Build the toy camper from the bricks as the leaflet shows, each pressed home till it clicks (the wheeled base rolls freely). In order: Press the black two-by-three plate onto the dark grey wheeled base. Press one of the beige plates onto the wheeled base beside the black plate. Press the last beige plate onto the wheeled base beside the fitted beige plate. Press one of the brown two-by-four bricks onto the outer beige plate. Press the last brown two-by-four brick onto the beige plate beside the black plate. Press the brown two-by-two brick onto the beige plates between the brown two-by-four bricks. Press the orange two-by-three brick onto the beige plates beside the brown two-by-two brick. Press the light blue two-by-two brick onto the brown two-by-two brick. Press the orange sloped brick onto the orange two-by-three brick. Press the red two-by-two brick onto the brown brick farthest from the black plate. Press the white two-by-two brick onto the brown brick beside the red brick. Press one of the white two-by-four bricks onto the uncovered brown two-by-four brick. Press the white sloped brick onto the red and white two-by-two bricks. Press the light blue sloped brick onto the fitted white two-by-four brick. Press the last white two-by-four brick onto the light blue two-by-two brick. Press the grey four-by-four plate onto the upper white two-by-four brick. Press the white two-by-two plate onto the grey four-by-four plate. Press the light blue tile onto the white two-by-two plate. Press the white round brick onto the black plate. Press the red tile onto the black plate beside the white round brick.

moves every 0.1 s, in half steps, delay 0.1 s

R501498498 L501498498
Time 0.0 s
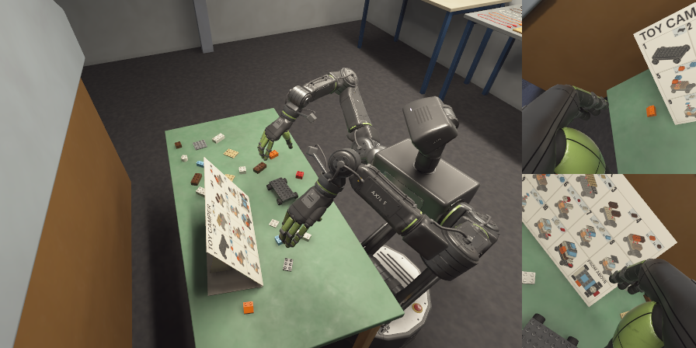C544 R506695481501600500413501450096t515488623i521606624m504606625r487607622l472604602e579660548 L518673376500600500587501550096t515512623i521394624m504394625r487393622l472396602e593653340

R501494498 L501496498
R501488498e500490500 L501488498e499490502
R502478500e500480500 L502478500e500478500
R502468500e500470502 L502468500e500468500
R501460498e500462500 L501462498e500462500
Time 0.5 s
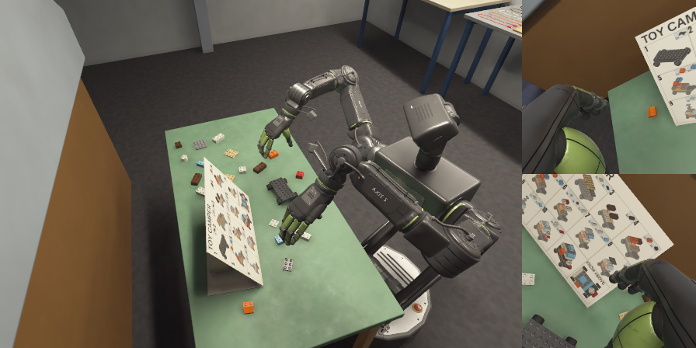C544 R506690481501600500413501450096t515488623i521606624m504606625r487607622l472604602e579656548 L518667376500600499587501550096t515512623i521394624m504394625r487393622l472396602e593649341

R500452498e500458500 L501452498e499458502
R500446498e500456498 L501448498e499454504
R502448500e500458500 L502450500e499454504
R502454500e500460500 L502456500e499456502
R501458498e500460500 L501458498e498460500
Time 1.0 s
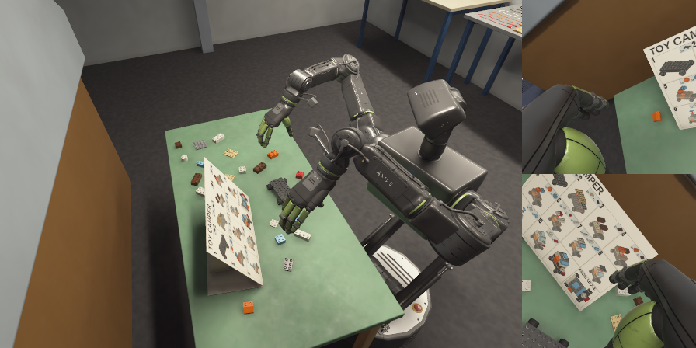C544 R506678481501600500413501451096t515488623i521606624m504606625r487607622l472604602e578644548 L518656376500600499587501550096t515512623i521394624m504394625r487393622l472396602e593637341

R501458498e500460500 L501458498e498460500
R501456498e500460500 L501456498e500458502
R501458498e500462500 L502458500e500458502
R504460499e500462502 L502460500e498460500
R502458500e500460502 L502458500e498460500
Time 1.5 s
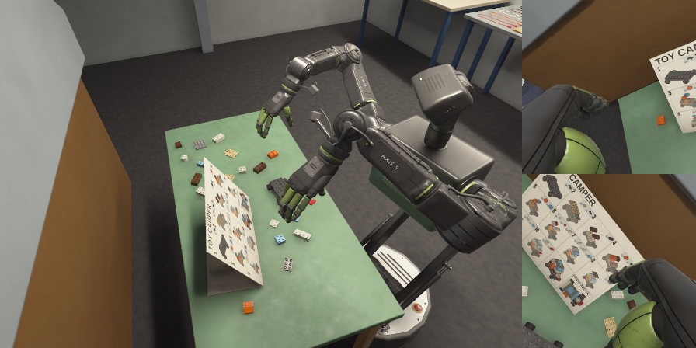C544 R506667481501600500413501451096t515488623i521606624m504606625r487607622l472604602e578633548 L518644376500600499587501550096t515512623i521394624m504394625r487393622l472396602e593626341

R501454498e500458500 L501456498e500458500
R501454498e500458500 L501456498e500458502
R504458499e500462502 L503460497e500460500
R504460499e500462502 L504460499e500460500
R502456500e500460500 L504456499e499458502
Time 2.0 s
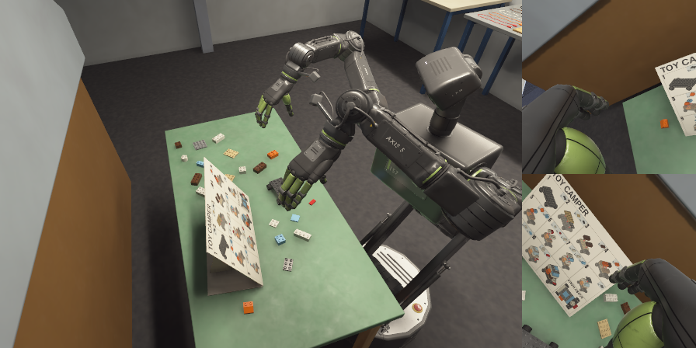C544 R506656481501600500413501450096t515488623i521606624m504606625r487607622l472604602e579621548 L518633376500600499587501550096t515512623i521394624m504394625r487393622l472396602e593614341

R502456500e500460500 L502456500e499458502
R501458498e500460500 L502458500e498460500
R503458497e500460500 L504458499e498460500
R504458499e500460500 L504458499e500460500
R504458499e500462502 L504460499e500460500
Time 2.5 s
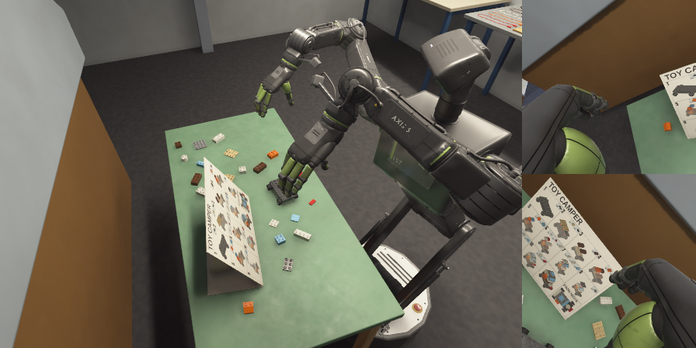C544 R506643481501600500413501451096t515488623i521606624m504606625r487607622l472604602e579610548 L518621376500600499587501550096t515512623i521394624m504394625r487393622l472396602e593603341

R504464499e500464502 L504466499e500462498
R504474499e500468502 L504476499e499470496
R502486500e500482502 L503486497e500482498
hold
R504496499 L504496499
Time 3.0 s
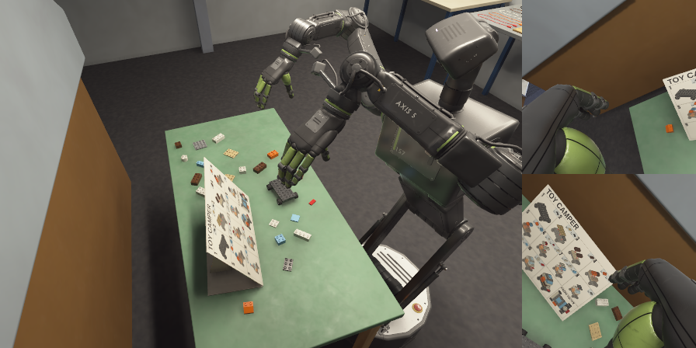C544 R506639481501600500413501450096t515488623i521606624m504606625r487607622l472604602e579603548 L518617376500600499587500550096t515512623i521394624m504394625r487393622l472396602e593597340

hold
hold
hold
hold
Li498500500m500512501r500507501l500501501
Li496500500m500543488r500533498l502518507
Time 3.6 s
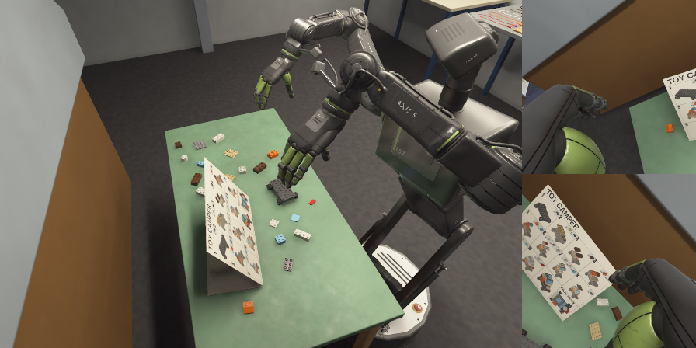C544 R506639481501600500413501450096t515488623i521606624m504606625r487607622l472604602e579603548 L518617376500600499587500550096t515512623i520394624m504403626r487399622l472397603e593597340

Li495500500m501558464r502561474l505549500
Lm502541455r502553453l507561474
Li498500500m502517468r504527453l505541452
Lm501504487l503513463
Lm500502493r500501492l500500483
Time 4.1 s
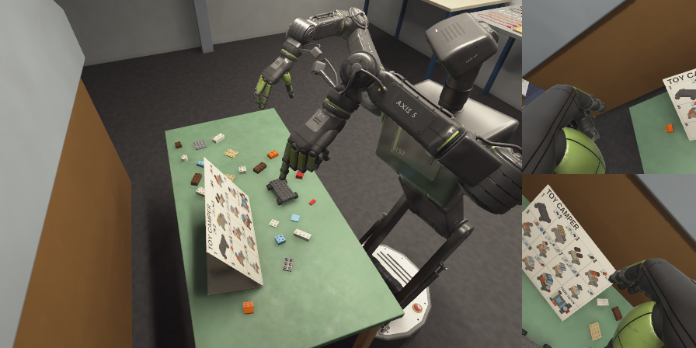C544 R506639481501600500413501450096t515488623i521606624m504606625r487607622l472604602e579603548 L518617376500600499587501550072t515512623i515395624m506456579r490460571l479462565e593597340

Lm500500495r500500498
L502510501500502500500t500490501i500510501m500500497r500499497l500499497
L503538503500506500500t500488502i500511502r500499497
L499568506500512500500t500487500i500513499
L498596509500516500500t500490496i500513491
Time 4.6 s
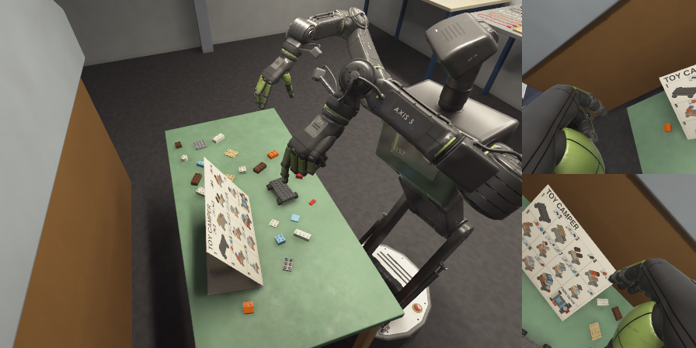C544 R506639481501600500413501450096t515488623i521606624m504606625r487607622l472604602e579603548 L517628377500600499590501544050t515498624i515410624m506456574r490460567l478461560e593601337

L497612511502518500500t500489489i500513485
L497618511502520501500t501488483i501510485e492562469
L497620513500520502500t501490487i500503493e494558475
L499618515500520500500i501503497e491560482
L499618513500518500500i500503499e492564483
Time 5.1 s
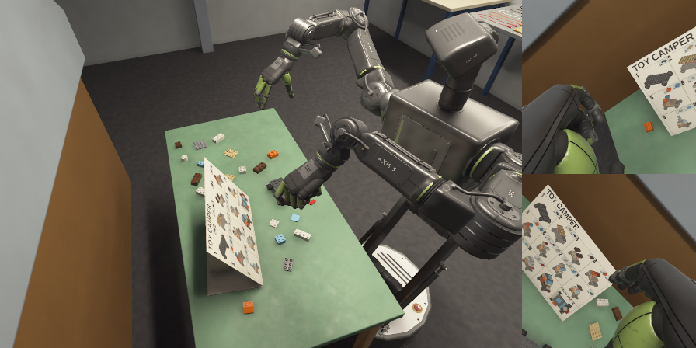C544 R506639481501600500413501450096t515488623i521606624m504606625r487607622l472604602e579604548 L516657380500600499596500528028t517483607i516422609m506456574r490460567l478461560e590618330

L497618511500518500500t500498499i501504498m500500499r500500499l501500499e491566488
L497618513502520500500t500499499i500501499m501500500l501500500e492566492
L497618513502520501500m500500501e494568493
L497618513500520502500i500499501m500500501e497570495
L497616513500520502500e495566503
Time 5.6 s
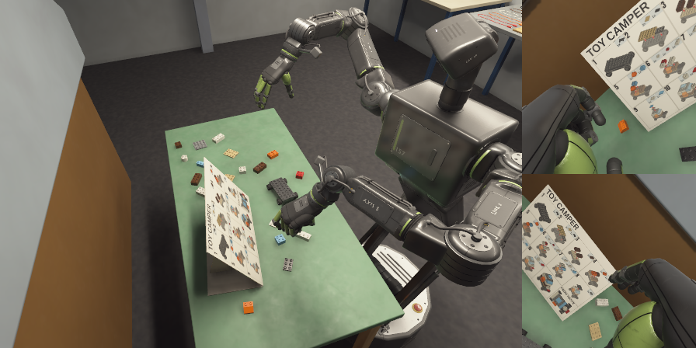C544 R506639481501600500413501450096t515488623i521606624m504606625r487607622l472604602e579603548 L514694384500600500600500508026t516481606i516425608m506457575r490460566l479461560e588636327

L497618513500520500500
L497618511500518500500
L497618511500518502500
L497618511500520502500e496566519
L497616511500520502500e496560524
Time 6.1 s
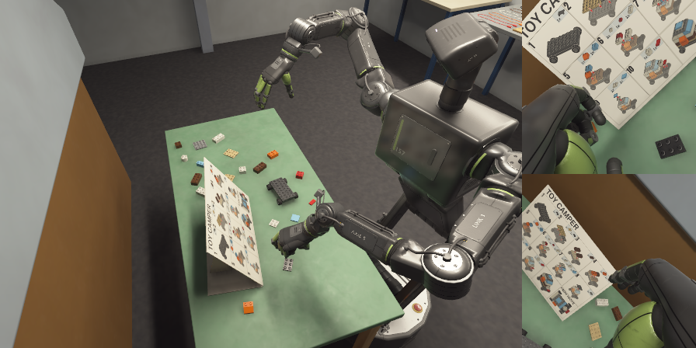C544 R506639481501600500413501450096t515488623i521606624m504606625r487607622l472604602e579603548 L512724388501600500600499491026t516481606i517425608m506457575r490460566l479461560e587655331

L497614511500518502500e493560531
L497600511500516502500
L498574507500512502500
L499546502500508502500
L500520500
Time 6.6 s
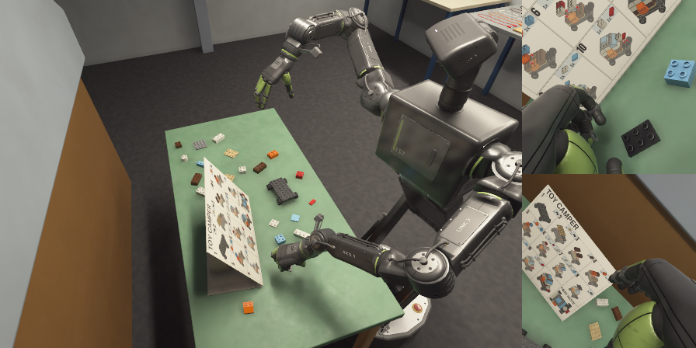C544 R506639481501600500413501450096t515488623i521606624m504606625r487607622l472604602e579604548 L511748390500600500597500478026t516481606i517425608m506457575r490460566l479461560e586668338

hold
hold
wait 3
L503494497
hold
hold
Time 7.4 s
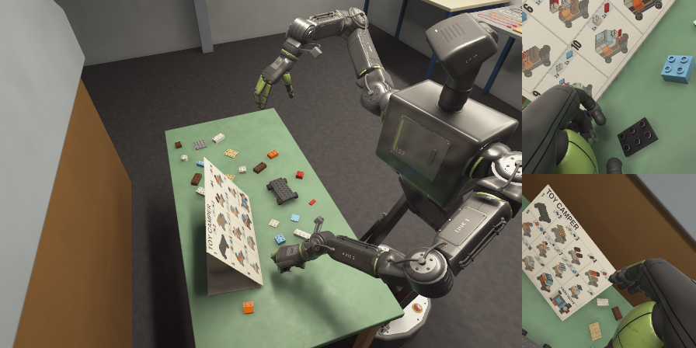C544 R506639481501600500413501450096t515488623i521606624m504606625r487607622l472604602e579604548 L511748390500600500597500477026t516481606i517425608m506457575r490460566l479461560e587668337

hold
L502516508
L503534514
L503538512
L501530504500500500500
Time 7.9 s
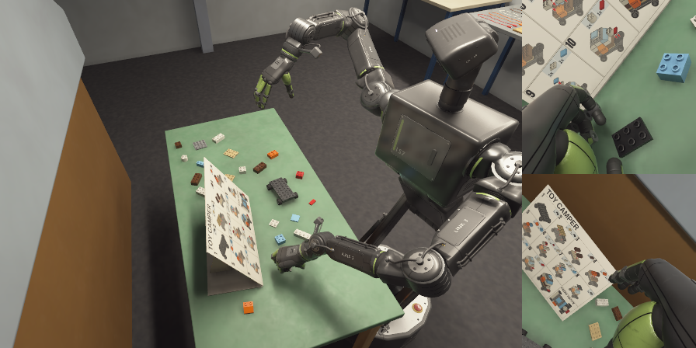C544 R506639481501600500413501450096t515488623i521606624m504606625r487607622l472604602e579604548 L511753392500600500597500478026t516481606i517425608m506457575r490460566l479461560e586672341

L502516501
L504504499
hold
hold
L501496498t500496500i500505500
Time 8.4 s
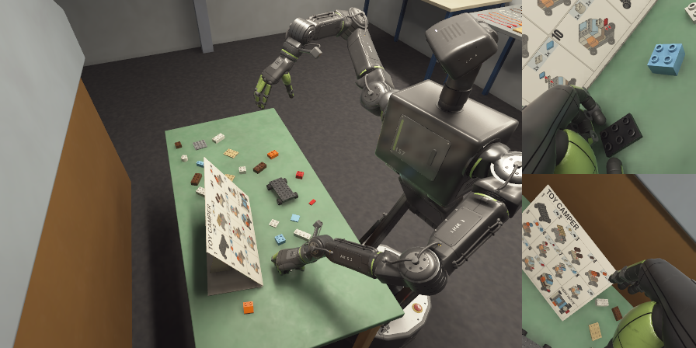C544 R506639481501600500413501450096t515488623i521606624m504606625r487607622l472604602e579604548 L511757392500600500597500478026t516481606i517425608m506457575r490460566l479461560e587674342

hold
L502496500i500505500
Lt501498500i501505500
Li501505500
Lt501497500i501505500
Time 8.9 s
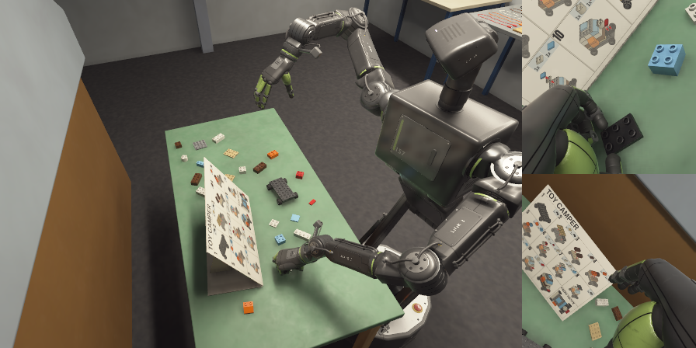C544 R506639481501600500413501450096t515488623i521606624m504606625r487607622l472604602e579604548 L511756392500600500597500477016t517476606i518434608m506457575r490460566l479461560e587674342

Lt500497500i500505500
L502496500t500496500i500505500
L502494500t500496500i500505500
L502488500t501496500i501505500
L506466501t501496500i501505500e495476489
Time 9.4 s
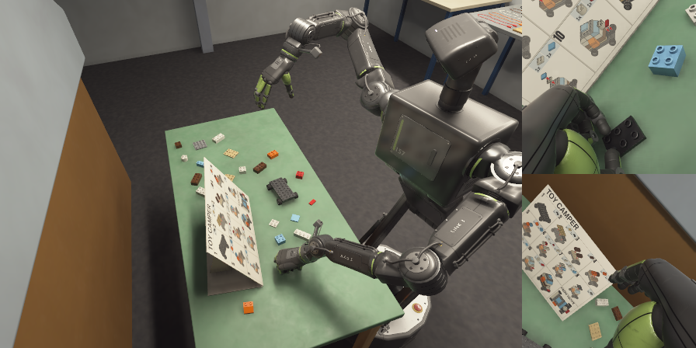C544 R506639481501600500413501450096t515488623i521606624m504606625r487607622l472604602e579604548 L511755392500600500597500477008t517471606i518441608m506457575r490460566l479461560e587673341

L514442507500502500500t500496500i501505500
L538424520500506500500t500496500i501505500
L559414531500508500500t499496500i500505500
L569408537500510500500t500496500e510454465
L569412537500510500500t500496500e504454474
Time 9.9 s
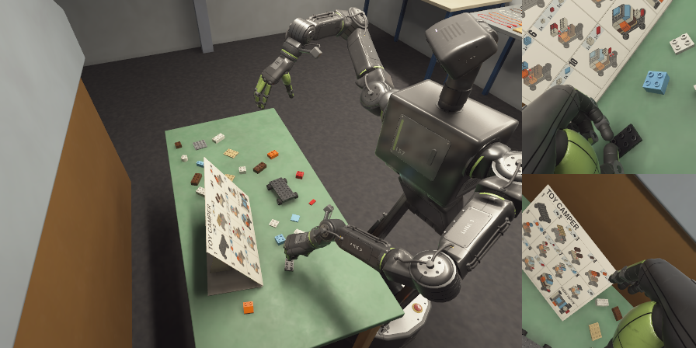C544 R506639481501600500413501450096t515488623i521606624m504606625r487607622l472604602e579603548 L524733399499600500596501471000t517464607i519448608m506457575r490460566l479461560e589663332

L557432529500508498500t500496500
L540454521501506498500t500496500
L521474511t500495500
Lt500500499i500501499
Lt501498498i501504498m500500498r500500499l500500499
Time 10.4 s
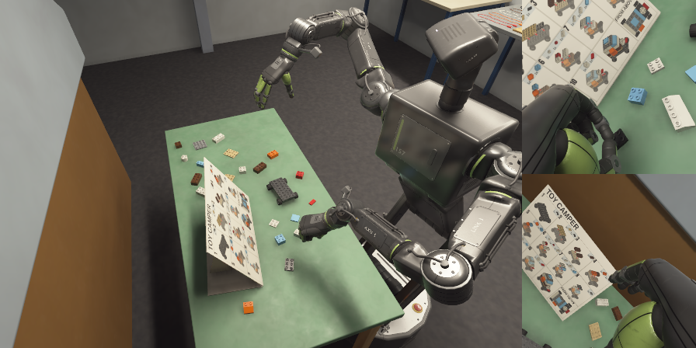C544 R506639481501600500413501450096t515488623i521606624m504606625r487607622l472604602e579603548 L531724403500600500595500468000t517460607i519448609m506457575r490460566l479461560e589657329

Lm500500497r500500497l500500497
L500502498t500498499i500503498r500500498l500500498
L489514490500496500500t499503502i499496500
L476532479500492500500t499512501i498484501m500500501r500500501l500500501
L459550467500488500500t498519500i497480500m500500502r500500502l500500502
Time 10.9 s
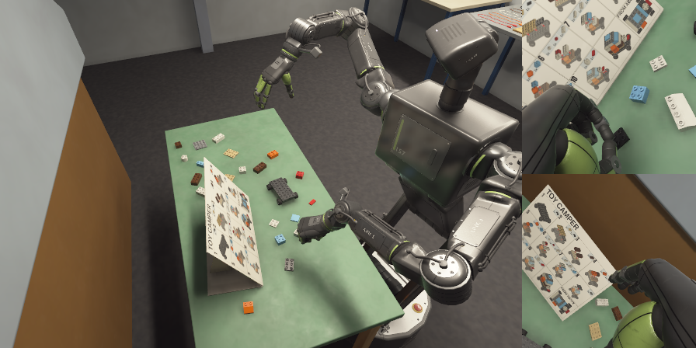C544 R506639481501600500413501450096t515488623i521606624m504606625r487607622l472604602e579603548 L526730400500600500596500472006t517468607i518439609m507457573r490460564l479461558e589659330

L449562459500484500500t499516499i498483499r500500502e494528518
L446566457500484502500t500510500i499490499
L449562459499486502500t500503500
L461548466499488502500t500501500
L474532478500490502500
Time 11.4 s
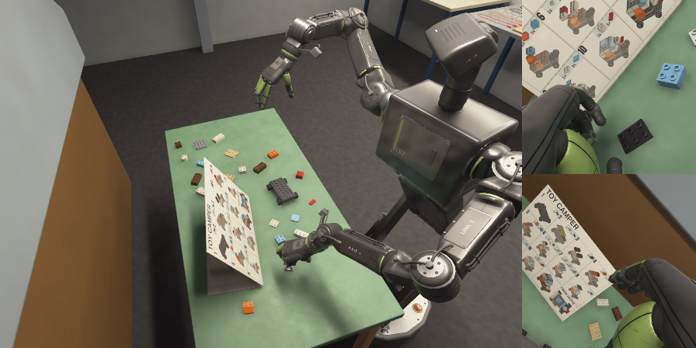C544 R506639481501600500413501450096t515488623i521606624m504606625r487607622l472604602e579604548 L513746390500600500599500485025t516481607i516425607m507457574r490460566l479461559e588668335

L489516488
hold
L502498500
hold
L502500501
L504518509
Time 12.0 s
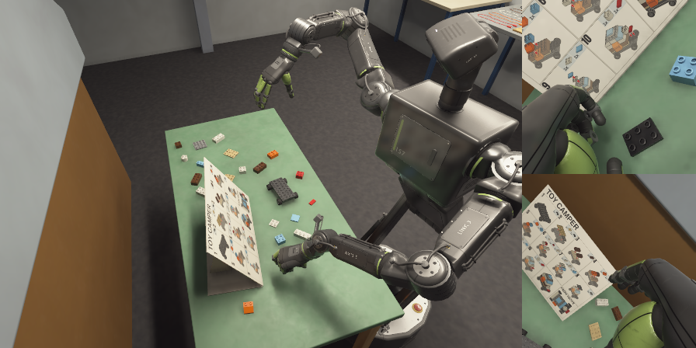C544 R506639481501600500413501450096t515488623i521606624m504606625r487607622l472604602e579604548 L512748389500600500599500486025t516481607i516425607m507457574r490460566l479461559e588669337

L504538517
L504542516498500500500
L502536508e495518522
L502520501
hold
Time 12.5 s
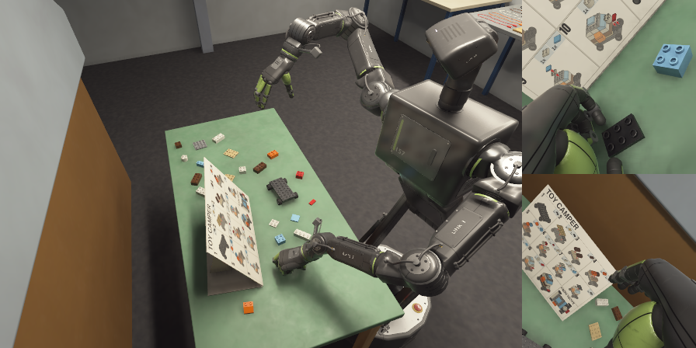C544 R506639481501600500413501450096t515488623i521606624m504606625r487607622l472604602e579603548 L512757392500600500599500486025t516481607i516425607m507457574r490460566l479461559e587675342

hold
hold
Lt501495499i501505500
L502496500
Lt500496500i500505500
Li500505500
